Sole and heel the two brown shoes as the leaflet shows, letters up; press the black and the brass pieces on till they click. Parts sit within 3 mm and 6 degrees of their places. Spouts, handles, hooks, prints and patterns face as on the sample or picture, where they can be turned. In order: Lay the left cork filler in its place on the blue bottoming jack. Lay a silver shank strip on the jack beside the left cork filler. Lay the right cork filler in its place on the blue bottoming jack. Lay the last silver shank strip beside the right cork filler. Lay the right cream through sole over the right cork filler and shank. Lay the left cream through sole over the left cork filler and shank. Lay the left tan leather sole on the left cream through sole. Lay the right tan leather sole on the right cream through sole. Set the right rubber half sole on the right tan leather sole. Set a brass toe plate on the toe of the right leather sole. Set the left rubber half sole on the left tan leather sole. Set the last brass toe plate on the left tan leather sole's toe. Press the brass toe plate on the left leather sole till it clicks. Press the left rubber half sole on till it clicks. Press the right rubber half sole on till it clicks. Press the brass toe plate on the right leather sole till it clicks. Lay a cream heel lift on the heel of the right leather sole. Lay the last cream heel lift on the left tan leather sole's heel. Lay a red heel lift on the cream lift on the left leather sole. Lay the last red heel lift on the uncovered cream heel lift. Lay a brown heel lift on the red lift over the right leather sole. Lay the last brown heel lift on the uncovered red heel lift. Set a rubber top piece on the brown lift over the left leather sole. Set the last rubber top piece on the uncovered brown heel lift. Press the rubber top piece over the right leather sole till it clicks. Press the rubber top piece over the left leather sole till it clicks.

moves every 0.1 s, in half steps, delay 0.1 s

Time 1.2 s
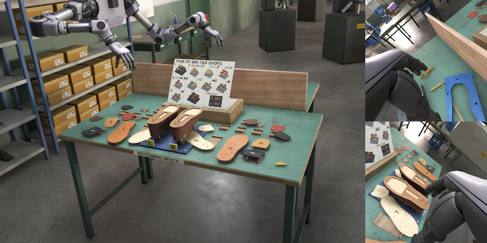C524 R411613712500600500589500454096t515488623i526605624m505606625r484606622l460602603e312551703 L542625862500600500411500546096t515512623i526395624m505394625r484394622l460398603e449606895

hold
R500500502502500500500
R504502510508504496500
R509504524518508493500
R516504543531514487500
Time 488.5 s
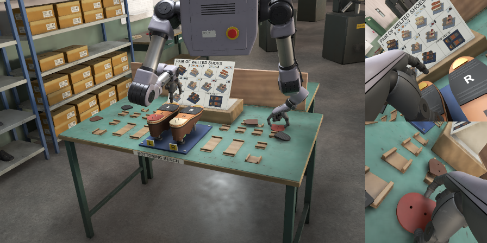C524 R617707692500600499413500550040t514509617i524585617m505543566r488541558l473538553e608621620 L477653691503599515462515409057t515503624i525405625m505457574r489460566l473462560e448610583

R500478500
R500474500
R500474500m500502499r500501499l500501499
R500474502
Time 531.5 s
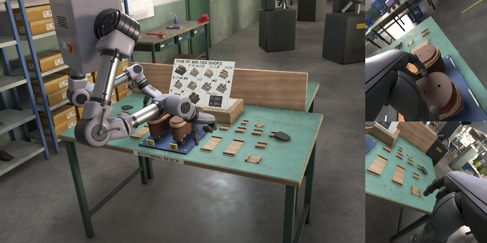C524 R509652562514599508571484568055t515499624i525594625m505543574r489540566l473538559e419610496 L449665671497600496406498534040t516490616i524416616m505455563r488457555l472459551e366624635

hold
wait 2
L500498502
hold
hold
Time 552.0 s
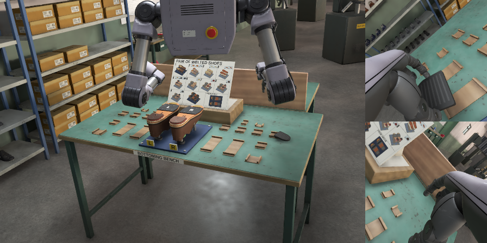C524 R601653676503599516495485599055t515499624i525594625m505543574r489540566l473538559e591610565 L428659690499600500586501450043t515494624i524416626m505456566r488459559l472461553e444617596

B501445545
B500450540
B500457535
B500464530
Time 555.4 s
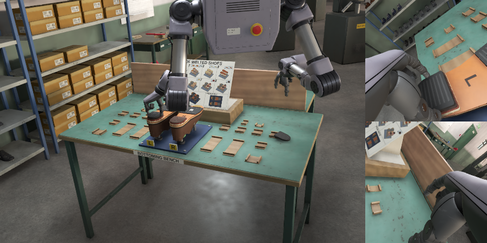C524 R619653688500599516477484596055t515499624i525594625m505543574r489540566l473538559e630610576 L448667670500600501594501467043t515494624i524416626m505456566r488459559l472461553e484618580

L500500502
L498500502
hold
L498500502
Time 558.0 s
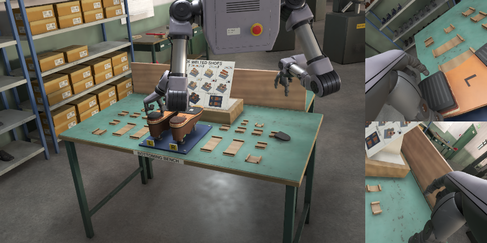C524 R619653688500599516477484596055t515499624i525594625m505543574r489540566l473538559e630610576 L448667670500600501594501467052t515500624i525409626m505456572r489460564l473462558e484618580

L500476498m500500502
L496462492l500500501
L495454486
L495456486
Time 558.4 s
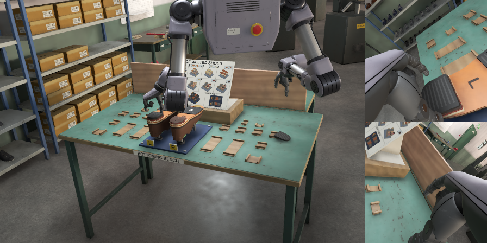C524 R619653688500599516477484596055t515499624i525594625m505543574r489540566l473538559e630609576 L447660669500600501594501467052t515499624i525409626m505456574r489460566l473462559e481617578

L497464488
L498478494
hold
L500500500
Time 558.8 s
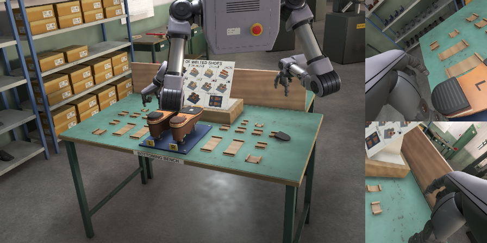C524 R619653688500599516477484596055t515499624i525594625m505543574r489540566l473538559e630610576 L447655667500600501594501467052t515499624i525409626m505456574r489460566l473462559e479615577

hold
L500502500
L502510504
L504518508498500500500
L507528512
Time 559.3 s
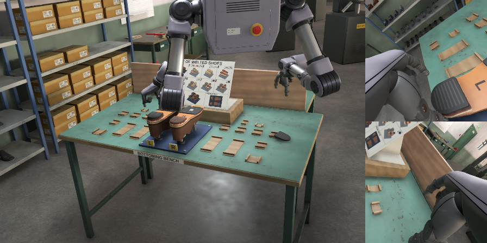C524 R619653688500599516477484596055t515499624i525594625m505543574r489540566l473538559e630610576 L447656667500600501594501467052t515499624i525409626m505456574r489460566l473462559e479616577

L507536512498500500500
L506538508
L504536506
L502528502
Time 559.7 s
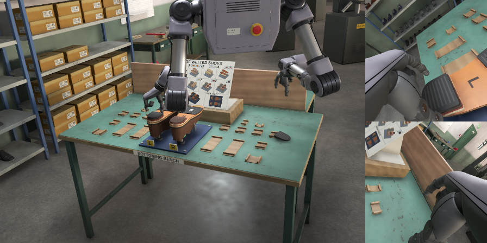C524 R619653688500599516477484596055t515499624i525594625m505543574r489540566l473538559e630610576 L448664670500600499594500467052t515499624i525409626m505456574r489460566l473462559e484618581

L500520500
hold
hold
L500500500
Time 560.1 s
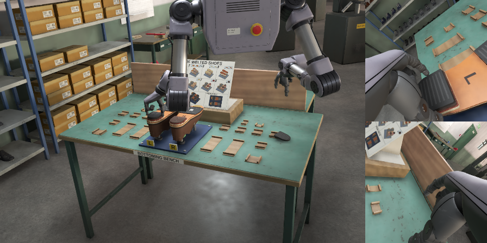C524 R619653688500599516477484596055t515499624i525594625m505543574r489540566l473538559e630610576 L448667670500600499594500467052t515499624i525409626m505456574r489460566l473462559e485618581

Lt500495500i500503500
Lt500494500i500504500
Lt500494500i500504500
Lt500494500i500504500
Lt500495500i500504500
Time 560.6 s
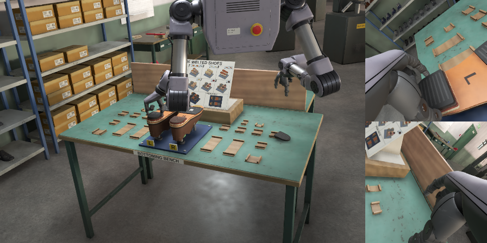C524 R619653688500599516477484596055t515499624i525594625m505543574r489540566l473538559e630610576 L448667670500600499594500467044t515493624i524412626m505456574r489460566l473462559e485618581

Lt500499500i500501500
Lt501495500i500504500m500500499r500500499l500500499
Lt501494500i500506500m500500497r500500497l500500497
L500498500t501493500
L500496500t500493500i499507500m500500497r500500497
L500492500m500500497r500500497l500500498
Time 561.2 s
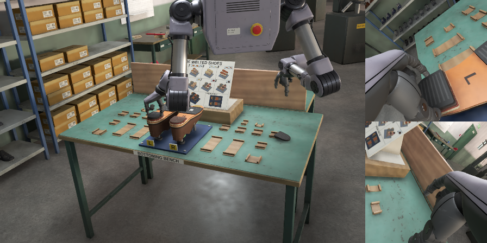C524 R619653688500599516477484596055t515499624i525594625m505543574r489540566l473538559e630610576 L448667670500600499594500467042t515492624i524413626m505456571r489460563l473462557e485618580

L500486500m500500497l500500498
L500480500t501494500m500500497r500499498l500500498
L500476500
L500474500m500500497r500499498l500499498
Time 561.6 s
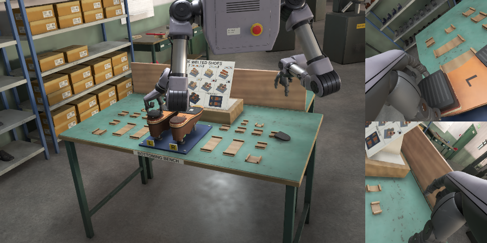C524 R619653688500599516477484596055t515499624i525594625m505543574r489540566l473538559e630610576 L448664670500600499594500467042t514492624i524413626m505456567r489460560l473462555e484618580

L500472500
L500474500
L500478500
L500484500498500500500
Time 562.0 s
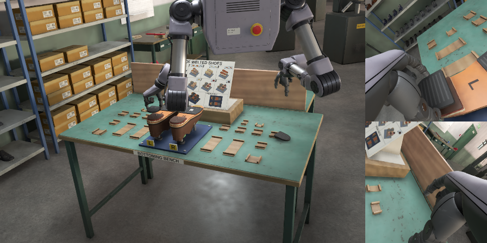C524 R619653688500599516477484596055t515499624i525594625m505543574r489540566l473538559e630610576 L448658670500600499594500467042t515492624i524413626m505456565r488459558l473461553e483618581

hold
hold
hold
L498514500
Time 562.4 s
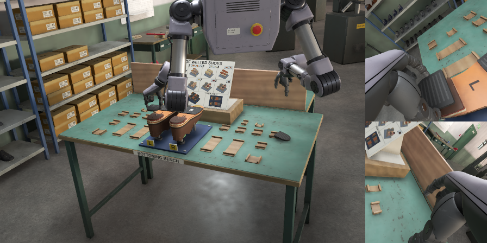C524 R619653688500599516477484596055t515499624i525594625m505543574r489540566l473538559e630610576 L448657670500600498594500467042t515492624i524413626m505456565r488459558l473461553e483618581

L498528500500500502500
L498536500
L500532500
L500518500
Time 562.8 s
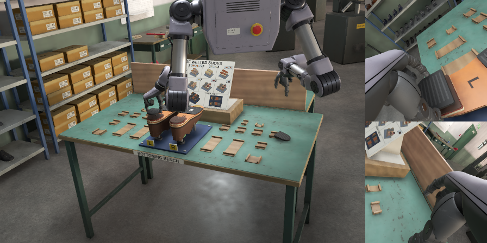C524 R619653688500599516477484596055t515499624i525594625m505543574r489540566l473538559e630610576 L448663670499600498594500467042t515492624i524414626m505456565r488459558l473461553e484618581

L500506500
hold
hold
L500504500502500500500
L500508500
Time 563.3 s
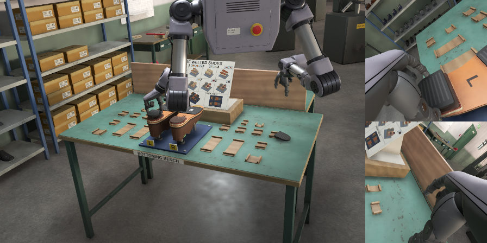C524 R619653688500599516477484596055t515499624i525594625m505543574r489540566l473538559e630610576 L448664670499600498594500467042t515492624i524414626m505456565r488459558l473461553e484618581

L500512500
L500510502
L500508502
L500506500
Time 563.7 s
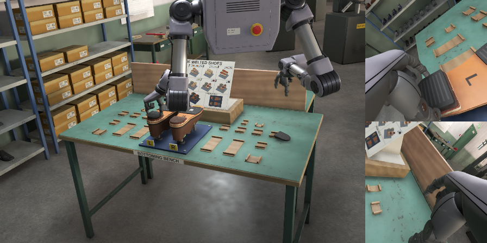C524 R619653688500599516477484596055t515499624i525594625m505543574r489540566l473538559e630610576 L448667670499600499594501467042t515492624i524414626m505456565r488459558l473461553e485618581

L502504500
hold
hold
hold
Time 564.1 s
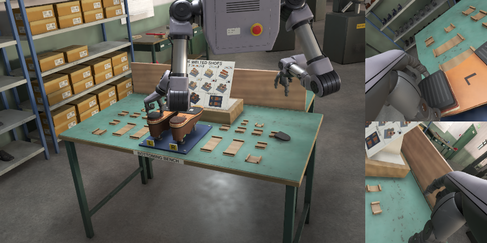C524 R619653688500599516477484596055t515499624i525594625m505543574r489540566l473538559e630610576 L448667670499600499594501467042t514492624i524414626m505456565r488459558l473461553e485618581

L500502502
hold
L498500502
L498500500
L498502498
hold
L500502498
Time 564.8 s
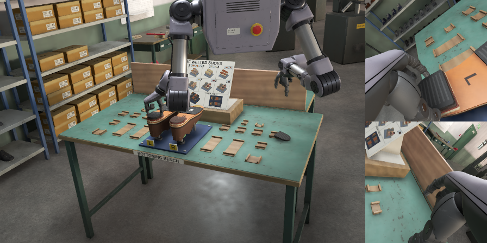C524 R619653688500599516477484596055t515499624i525594625m505543574r489540566l473538559e630610576 L448668670499600499594501467042t515492624i524414626m505456565r488459558l473461553e485618581

hold
L502502500
hold
hold
L500502500
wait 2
Lt501496500i500503500
Lt500499500i500501500
Lt500501500i500499500
Lt500501500
